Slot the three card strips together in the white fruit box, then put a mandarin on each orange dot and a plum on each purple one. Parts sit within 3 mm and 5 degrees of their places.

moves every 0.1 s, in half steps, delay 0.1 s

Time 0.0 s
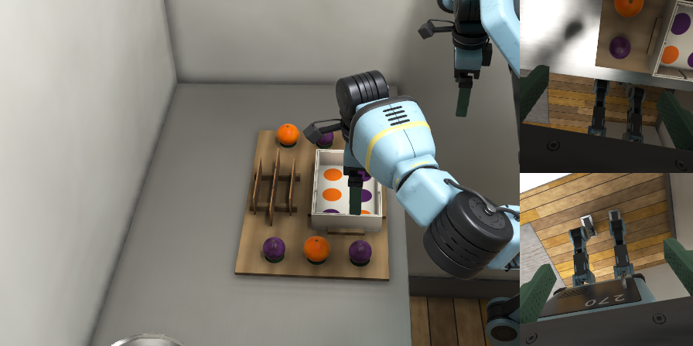C542 R588720553500600501519499598110e600679628 L531728497500600500519500598110e560685426

hold
B501501500
B502505499
B505511498
B507516498
B509521497
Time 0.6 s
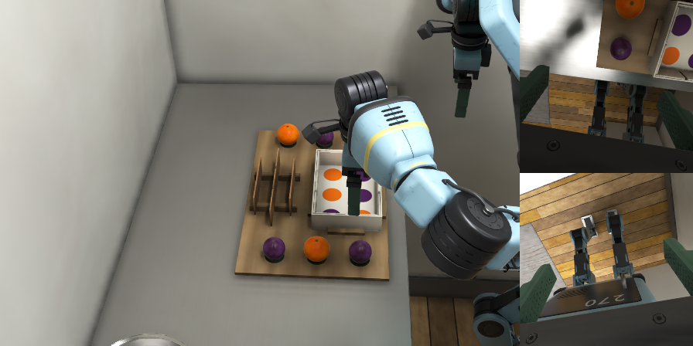C542 R587719551499600500520500598110e598679625 L530727495500600500520500598110e557685422

B511525496
B513529495
B515532495
B516534495
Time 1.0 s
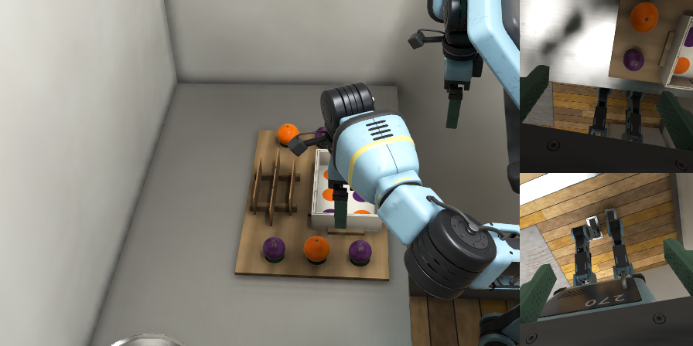C542 R581720543499600501521500598110e593679617 L523727487500600500521500598110e551685415

B516535495
B516536495
B516535495
B516534494
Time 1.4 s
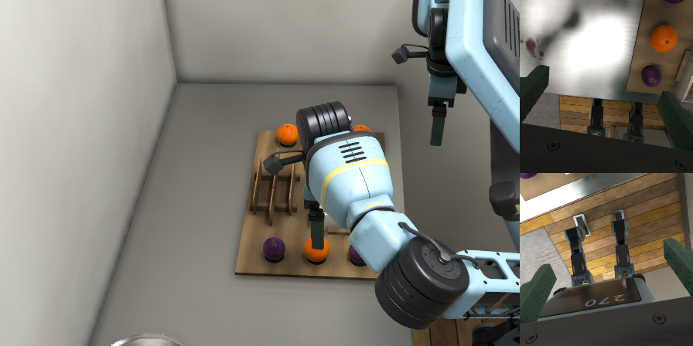C542 R570720529500600501522499597110e583679601 L511728474500600500522500597110e537685400

B515533494
B514531495
B513528496
B511524497
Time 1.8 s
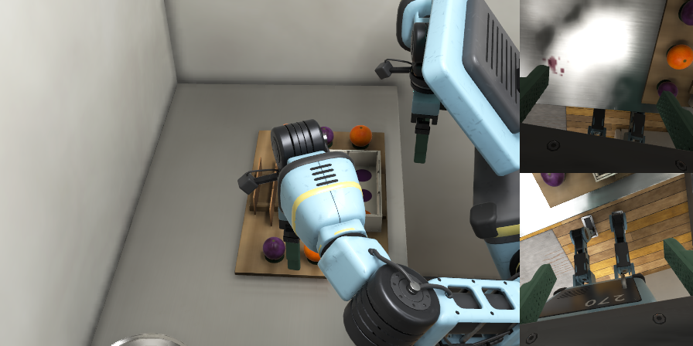C542 R561720517500600501524499597110e575679590 L501728463500600500524500597110e526685390

B509519497
B506514498
B504509499
B502504499
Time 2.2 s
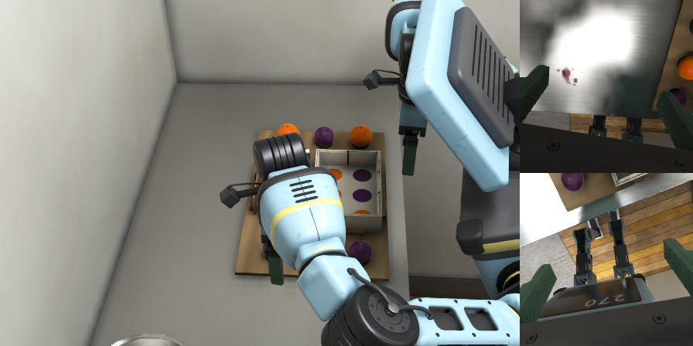C542 R556720511500600501525499597110e571679585 L496728457500600500525500597110e521685385

hold
hold
hold
hold
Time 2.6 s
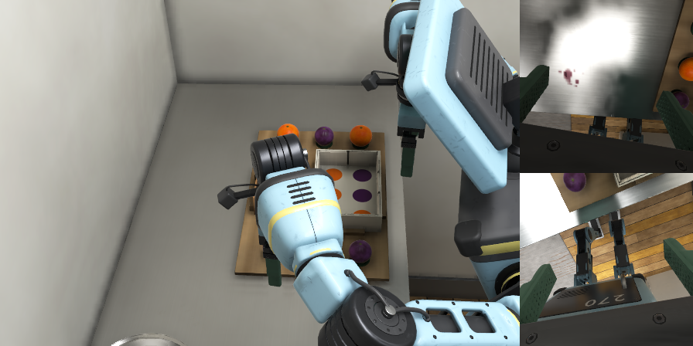C542 R556720511500600501525499597110e571679585 L496728458500600500525500597110e521685385

hold
hold
hold
R492506506500506500460
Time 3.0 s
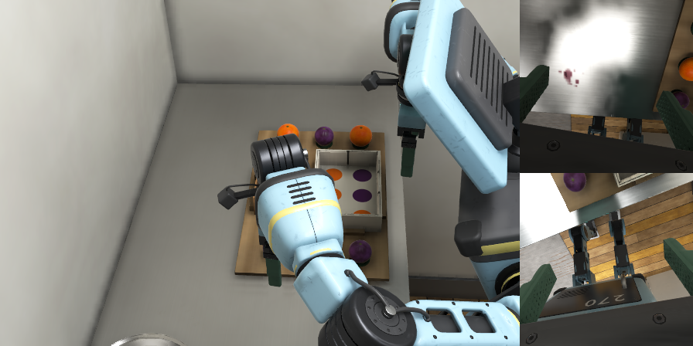C542 R556720511500600501525499597110e571679585 L496728457500600500525500597110e521685385

R480514514500512500460
R462526526500522500460
R446536538500534500460
R429548549500544500460e506528526
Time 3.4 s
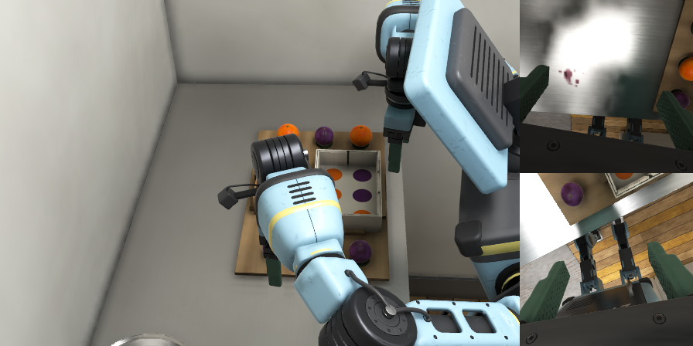C542 R550724515500600501537499593073e571682587 L496728457500600500525500597110e520685385

R417556557500552500464
R413558560498554501500
R411560562498554501500
R411560562500556500500e494530512
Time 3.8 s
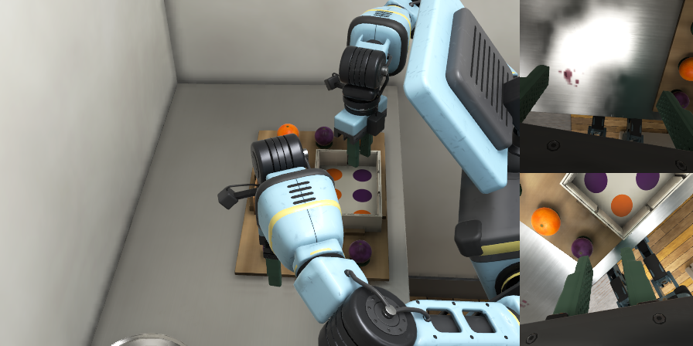C542 R532736528500600500570500572030e571690592 L496728457500600500525500597110e520685385

R411560562500556500500
R411558562501556502500
R410560560501556502500
R410560560500554500500
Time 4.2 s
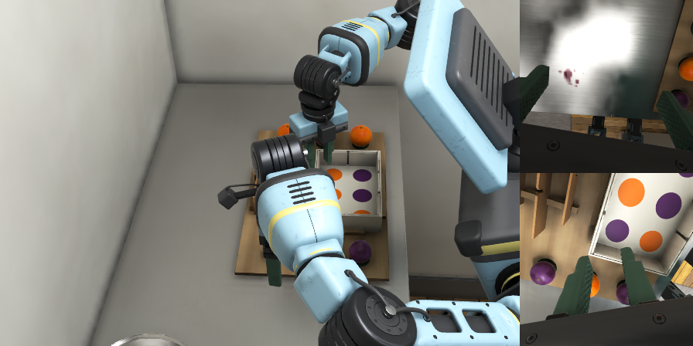C542 R510751543501600500595499532030e568699594 L496728457500600500525500597110e520685385

R411558559498554501500
R422552553500548503500e473522483
R436542542501538502500
R456526528501528502500
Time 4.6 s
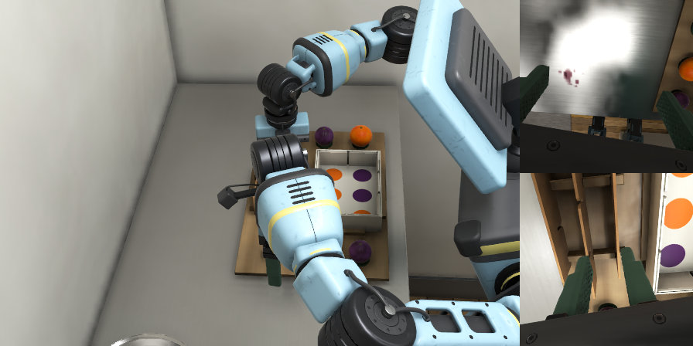C542 R495762554501600500600499500030e563704591 L495728458500600500525500597110e520686385

R473516517500516503500
R486508509500508503500
hold
hold
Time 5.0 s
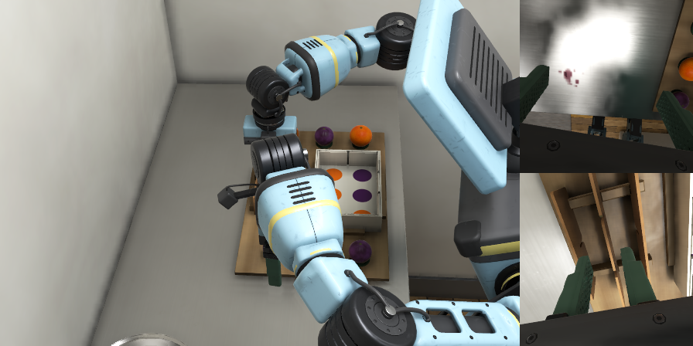C542 R490765557500600500599500488030e560706589 L496728458500600500525500597110e520686385

hold
hold
hold
R502510499502498499500
R506524498
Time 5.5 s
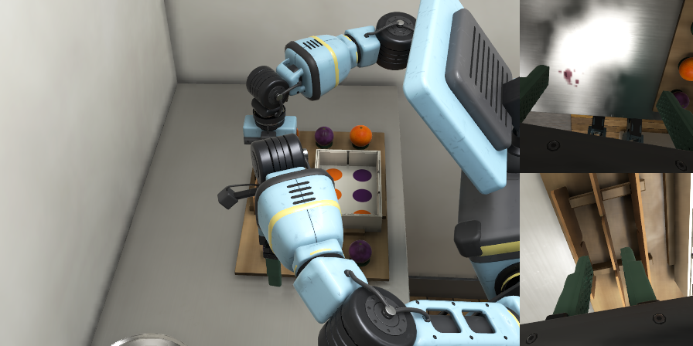C542 R490765557500600500599500489030e560706589 L496728457500600500525500597110e520686385

R506540498502500499500
R503546500502500499492
R501542502
R500530500
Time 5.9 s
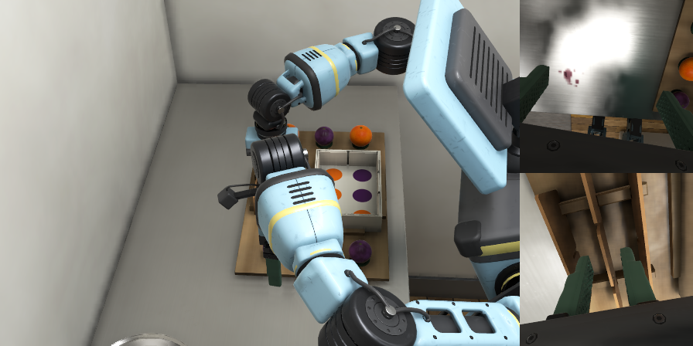C542 R491773557501600501599499490022e560709590 L496728457500600500525500597110e520686385

R502516499
hold
hold
R498500501500500500478
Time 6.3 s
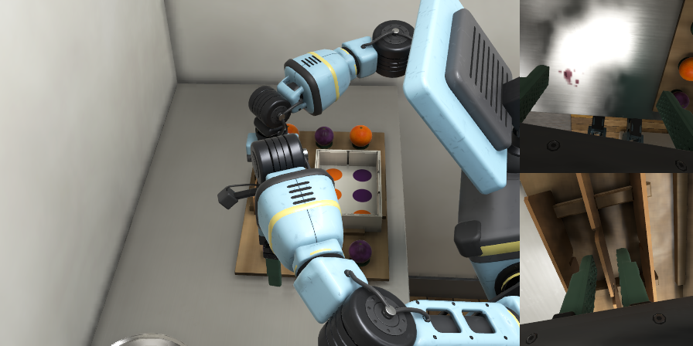C542 R491776557501600501599499490022e559711590 L496728457500600500525500597110e520686385

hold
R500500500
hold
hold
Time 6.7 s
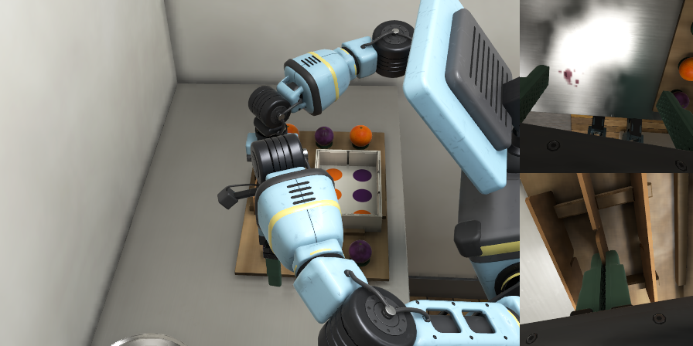C542 R491776557501600501599499490002e559711590 L496728457500600500525500597110e520686385

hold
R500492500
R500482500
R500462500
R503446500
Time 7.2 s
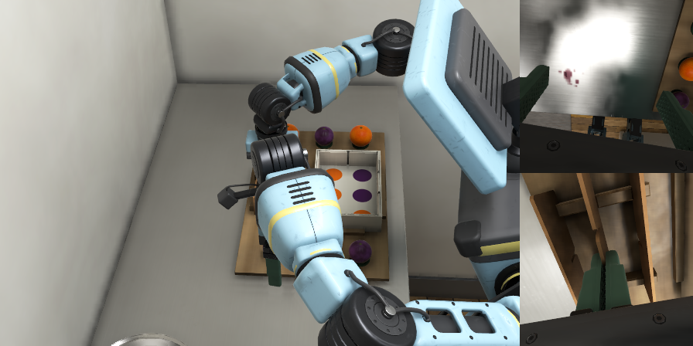C542 R491773557501600501599499490002e559711590 L496728457500600500525500597110e520686385

R516432497e514462504
R536428494
R572452491
R605484490497500500500
